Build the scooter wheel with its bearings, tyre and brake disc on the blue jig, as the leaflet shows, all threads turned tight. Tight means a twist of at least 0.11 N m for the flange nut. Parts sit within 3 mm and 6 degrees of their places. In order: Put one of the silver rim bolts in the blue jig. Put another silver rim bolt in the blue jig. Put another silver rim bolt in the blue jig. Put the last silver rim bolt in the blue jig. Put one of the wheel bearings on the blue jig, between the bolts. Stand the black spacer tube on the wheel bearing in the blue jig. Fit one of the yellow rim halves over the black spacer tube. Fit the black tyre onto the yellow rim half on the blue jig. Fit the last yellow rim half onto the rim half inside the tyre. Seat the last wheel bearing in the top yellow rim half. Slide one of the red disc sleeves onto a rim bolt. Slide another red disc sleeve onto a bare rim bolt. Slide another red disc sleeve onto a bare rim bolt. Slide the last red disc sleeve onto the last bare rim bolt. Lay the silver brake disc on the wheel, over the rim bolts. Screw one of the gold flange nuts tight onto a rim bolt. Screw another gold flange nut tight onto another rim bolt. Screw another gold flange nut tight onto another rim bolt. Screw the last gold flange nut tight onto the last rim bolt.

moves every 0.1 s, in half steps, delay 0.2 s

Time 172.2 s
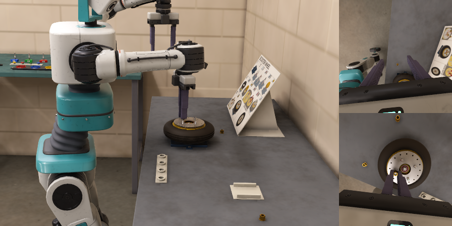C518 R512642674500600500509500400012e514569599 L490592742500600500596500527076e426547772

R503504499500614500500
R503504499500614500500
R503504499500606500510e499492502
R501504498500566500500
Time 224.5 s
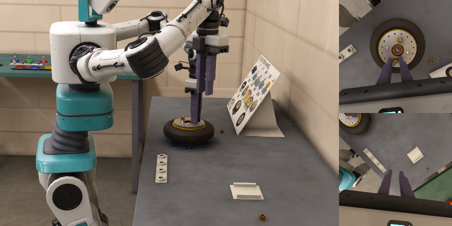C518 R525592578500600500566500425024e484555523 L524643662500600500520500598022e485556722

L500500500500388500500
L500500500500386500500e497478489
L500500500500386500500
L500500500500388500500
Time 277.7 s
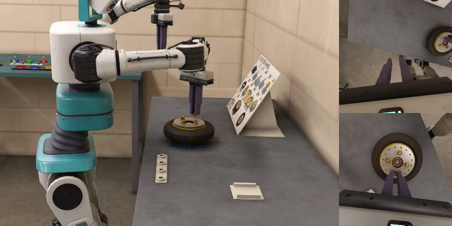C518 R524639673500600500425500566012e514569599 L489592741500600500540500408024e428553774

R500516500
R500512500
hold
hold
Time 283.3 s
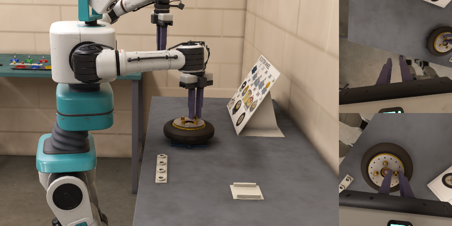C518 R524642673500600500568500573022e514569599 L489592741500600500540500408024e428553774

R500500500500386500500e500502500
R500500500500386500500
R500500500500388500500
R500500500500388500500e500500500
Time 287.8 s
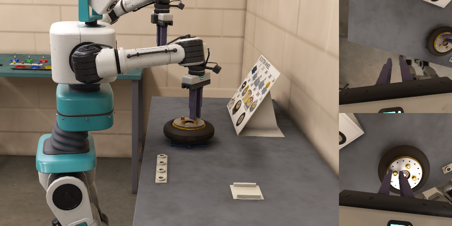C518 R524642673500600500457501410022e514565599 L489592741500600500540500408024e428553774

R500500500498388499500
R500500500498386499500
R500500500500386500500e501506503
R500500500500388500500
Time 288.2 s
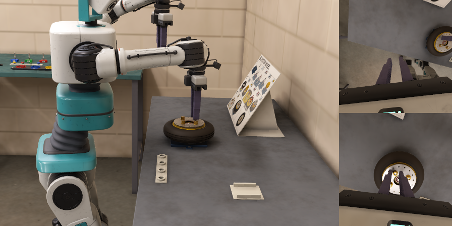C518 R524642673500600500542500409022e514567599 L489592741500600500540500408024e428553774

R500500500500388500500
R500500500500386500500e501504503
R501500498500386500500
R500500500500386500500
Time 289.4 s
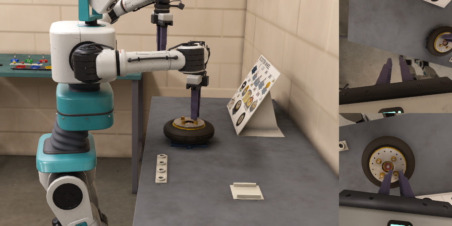C518 R524642673499600500510500600022e514570599 L489592741500600500540500408024e428553774

R500500500501388498500
R500500500500396500478e500500500
R500500500500434500500
hold
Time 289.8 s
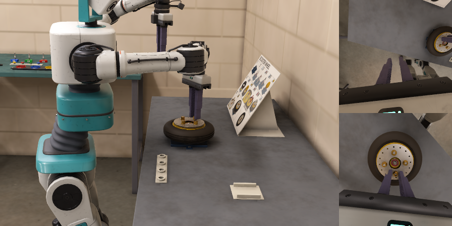C518 R524642673500600500432500573022e514570599 L489592741500600500540500408024e428553774

hold
hold
hold
R500500500500548500500
R500500500500596500500
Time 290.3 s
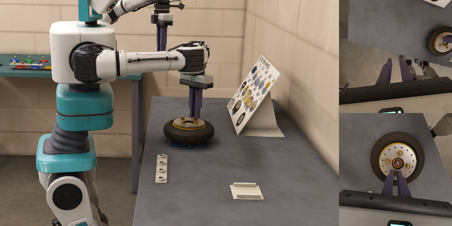C518 R524642673500600500425500566012e514570599 L489592741500600500540500408024e428553774

R500500500500612500500e500496504
R500500500500614500500
R501500498500614500500e500494500
R501500498500612500500
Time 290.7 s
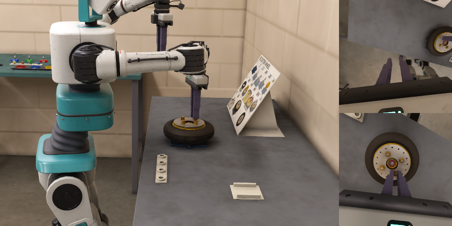C518 R524642673500600500495500600012e514570599 L489592741500600500540500408024e428553774

R501502498499612502500
R501502498497614501500e498492503
R501502498497614501500
R499502497498614499500
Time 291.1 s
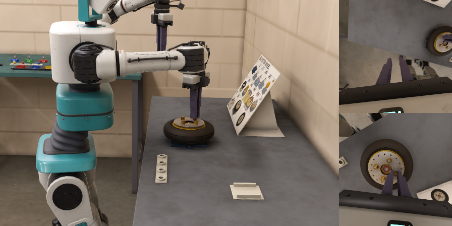C518 R524642674500600501573500568012e514569599 L489592741500600500540500408024e428553774

R499502497498614499500e499492502
R500502496499612502500
R499502497499612502500
R498502496499614502500e500494504
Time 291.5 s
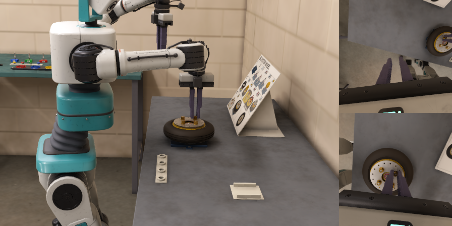C518 R524642674500600501599500488012e514568599 L489592741500600500540500408024e428553774

R498502496499614502500
R498502496497612501500
R498502496497612501500e498490503
R497502498499614502500
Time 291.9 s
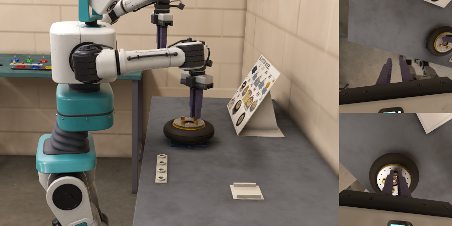C518 R525642674500600501554500416012e514567599 L489592741500600500540500408024e428553774

R497502498499614502500
R497502498499612502500e498492506
R497502498499612502500
R496502500499614502500
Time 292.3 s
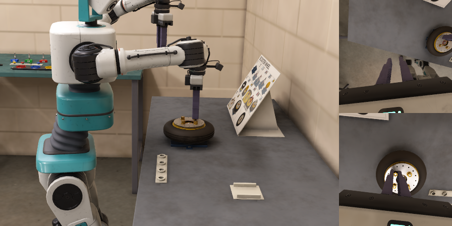C518 R525642673500600500471501404012e514565599 L489592741500600500540500408024e428553774

R496502500500614500500e498488503
R496502500500604500510
R497502501499564502500
R497502501499522502500
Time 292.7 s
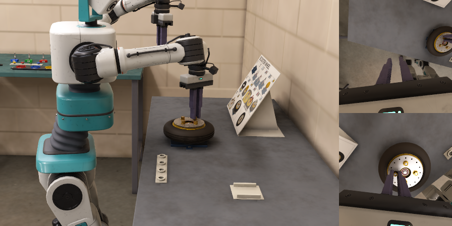C518 R524642673501600500409501459012e513563600 L489592741500600500540500408024e428553774

hold
hold
hold
R503498499500452500500
R501498498500402500500
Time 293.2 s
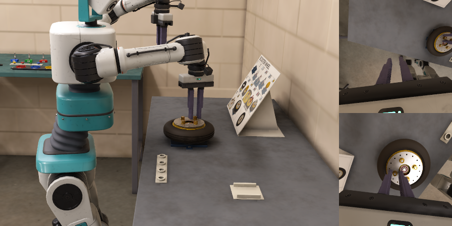C518 R524643673500600500405500468022e513563600 L489592741500600500540500408024e428553774

R500500500500388500500e501506498
R499502502500388500500
R499500502500386500500
R500500500500386500500e501506498
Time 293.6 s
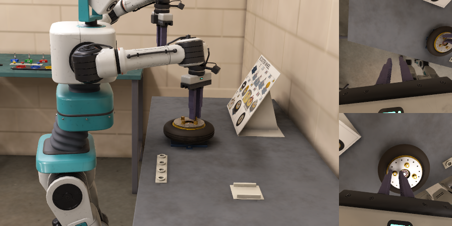C518 R524642673500600500447500415022e513565600 L489592741500600500540500408024e428553774

R501500498500386500500
R500500500500386500500
R500500500500388500500e501506503
R502500501498388499500
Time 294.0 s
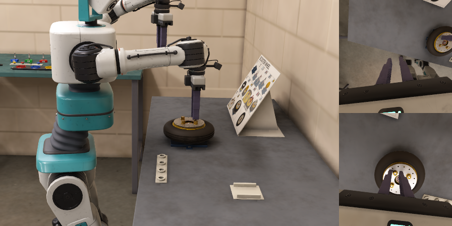C518 R524642673500600500532500405022e514567599 L489592741500600500540500408024e428553774

R500500500498386499500e500502504
R500500500500386500500
R500500500500388500500
R500500500500388500500e500502500
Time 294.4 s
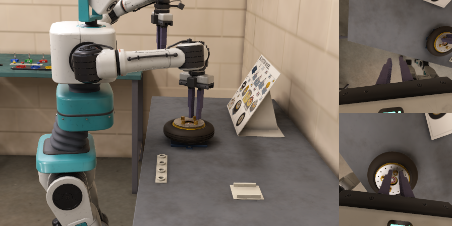C518 R524642673500600500593500463022e514568599 L489592741500600500540500408024e428553774

R500500500500386500500
R500500500500386500500
R500502500500388500500e500504500
R500500500500388500500
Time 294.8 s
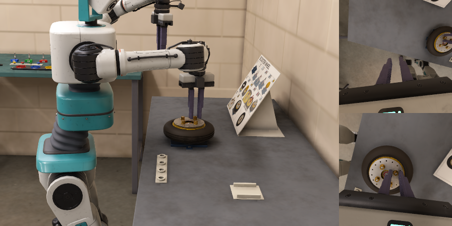C518 R524642673500600500588500548022e514569599 L489592741500600500540500408024e428553774

R500498500500386500500
R500500500501386498500e500500496
R500500500501388498500
R500500500500388500500
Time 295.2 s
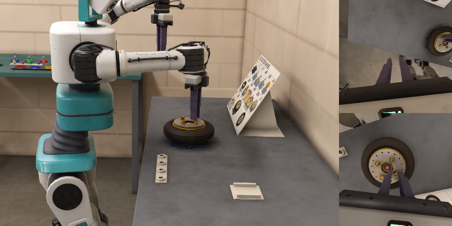C518 R524642673500600500520500598022e514570599 L489592741500600500540500408024e428553774

R500500500500386500500e501502503
R500500500500394500478
R500500500500436500500
R500502500500478500500
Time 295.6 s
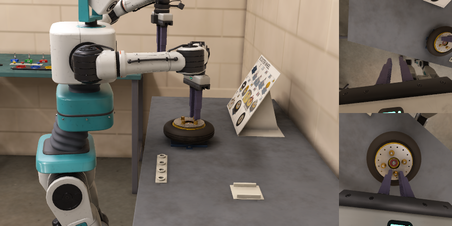C518 R524642673500600500438500579022e514570599 L489592741500600500540500408024e428553774

hold
hold
hold
hold
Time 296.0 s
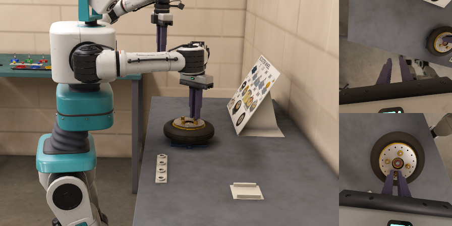C518 R524642673500600500425500566012e514571599 L489592741500600500540500408024e428553774

R500500500500550500500
R500502500500598500500e499494497
R500502500500612500500
R500502500500612500500
R501502498500612500500e500496500
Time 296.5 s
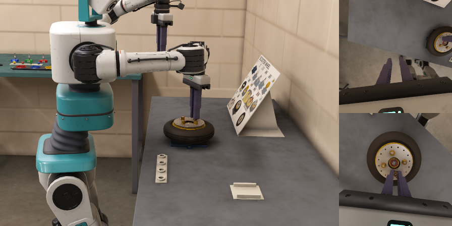C518 R524642673500600500474500596012e514570599 L489592741500600500540500408024e428553774

R501502498500614500500
R501502498499614502500
R501502498499614502500e500496504
R501502498497614501500
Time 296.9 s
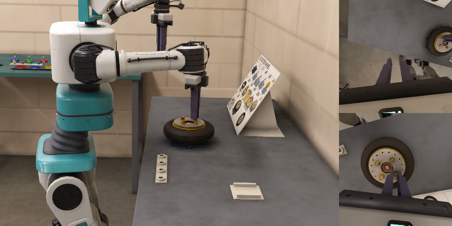C518 R524642674500600501557500582012e514570599 L489592741500600500540500408024e428553774

R499502497498612499500e499490502
R499502497498612499500
R500502496499614502500
R499502497499614502500e499494502
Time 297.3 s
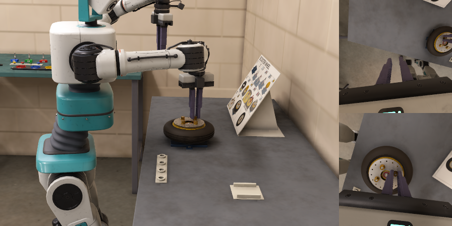C518 R524642674501600501600499510012e514568599 L489592741500600500540500408024e428553774

R498502496499612502500
R498502496497612501500
R498502496499614502500e500494504
R498502496499614502500
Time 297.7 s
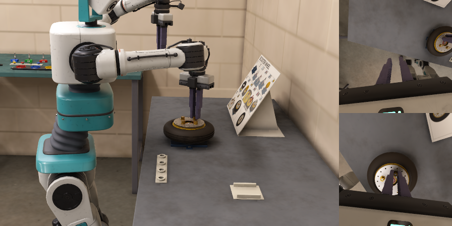C518 R525642674501600501571500430012e514568599 L489592741500600500540500408024e428553774

R497502498499612502500
R497502498499612502500e499494502
R497502498499614502500
R497502498499614502500e498490506
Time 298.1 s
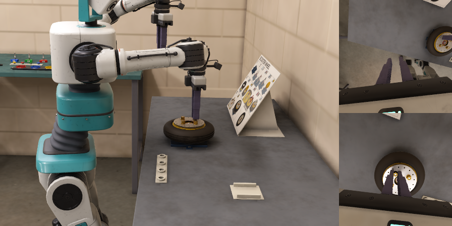C518 R525643673500600501492501400012e514566599 L489592741500600500540500408024e428553774

R496502500499612502500
R496502500499612502500
R497502501499606502510e497490501
R497502501500564500500
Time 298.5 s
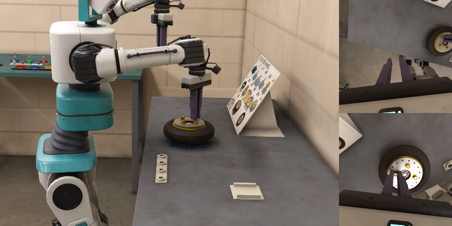C518 R525643673500600500418500442012e513565599 L489592741500600500540500408024e428553774

R497502501500522500500
hold
hold
hold
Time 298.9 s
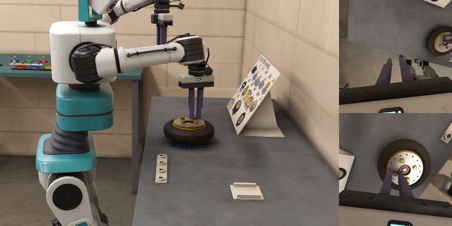C518 R524643673500600500405500469022e513563600 L489592741500600500540500408024e428553774

R500498500
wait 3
R500500500500450500500
R500500500500402500500
R500502500500388500500e501508498
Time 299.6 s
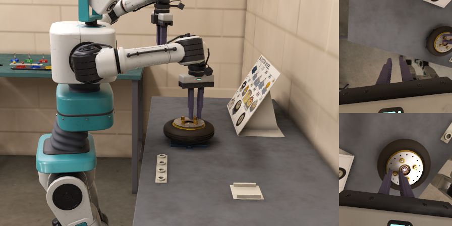C518 R524643673500600500411500454022e513564599 L489592741500600500540500408024e428553774

R500500500500388500500
R500500500500388500500
R500500500498386499500e500506500
R500502500498386499500
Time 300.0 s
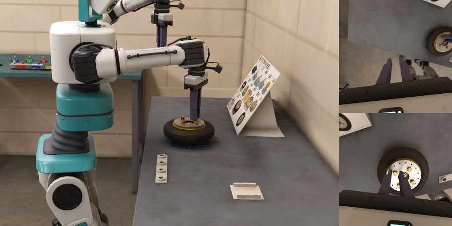C518 R524643673500600501478500403022e514566599 L489592741500600500540500408024e428553774

R500500500500386500500e500500500
R500500500500388500500
R500500500500388500500
R500502500500386500500
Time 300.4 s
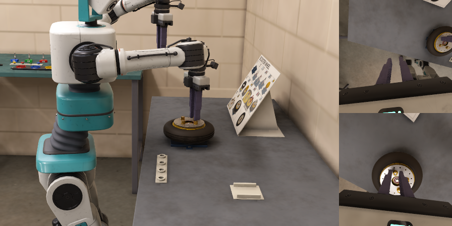C518 R524643673500600500560500420022e514567599 L489592741500600500540500408024e428553774

R503500499500386500500e500502500
R500500500500388500500
R499500502500388500500
R498500499500386500500e500500500
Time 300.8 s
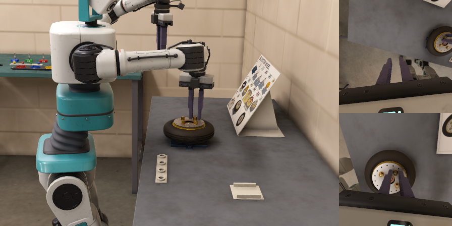C518 R524643673500600500600500495022e514569599 L489592741500600500540500408024e428553774

R500500500501386498500
R500500500501388498500
R500502500500388500500
R502500501498386499500e499502502
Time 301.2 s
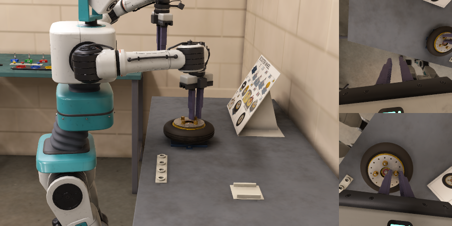C518 R524643673500600500568500573022e514570599 L489592741500600500540500408024e428553774

R500500500500386500500
R500500500500386500500e500502500
R500500500500388500500
R500500500500388500500e499498497
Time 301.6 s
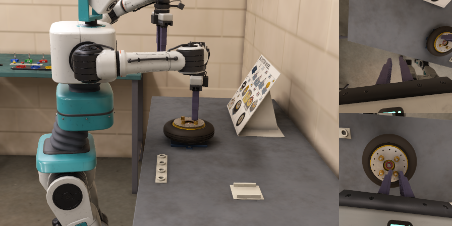C518 R524643673500600500487500599022e514571599 L489592741500600500540500408024e428553774

R500502500500394500478
R500500500500434500500
hold
hold
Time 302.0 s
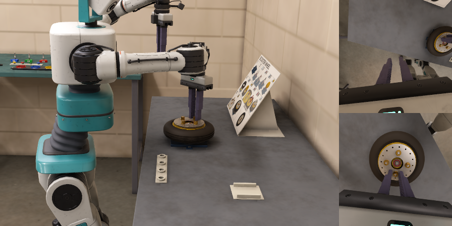C518 R524643673500600500425500567018e514571599 L489592741500600500540500408024e428553774

hold
hold
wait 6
R500502500500546500500
R500502500500594500500e500498500
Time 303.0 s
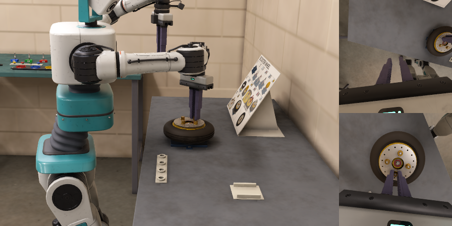C518 R524643673500600500425500566012e514571599 L489592741500600500540500408024e428553774

R500502500500608500500
R501502498500610500500e500492500
R501502498500610500500
R501502498498610499500
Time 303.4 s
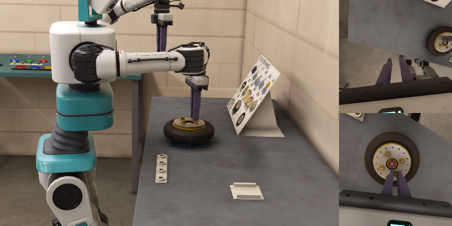C518 R524643674500600500493500600012e514570599 L489592741500600500540500408024e428553774

R499502497498610499500
R499502497500610500500e500492500
R500502496499610502500
R500502496497610501500
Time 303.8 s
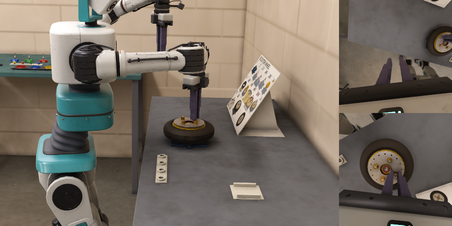C518 R524643674500600501570499571012e514569599 L489592741500600500540500408024e428553774

R500502496497610501500
R499502497497610501500e498494499
R498502496499612502500
R498502496499612502500
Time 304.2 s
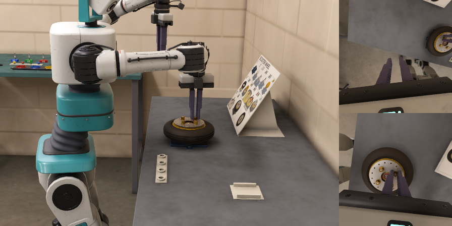C518 R524643674500600501600500495012e514569599 L489592741500600500540500408024e428553774

R498502496499610502500e500496504
R498502496498610503500
R498502496499610502500e499492502
R495502497497610501500
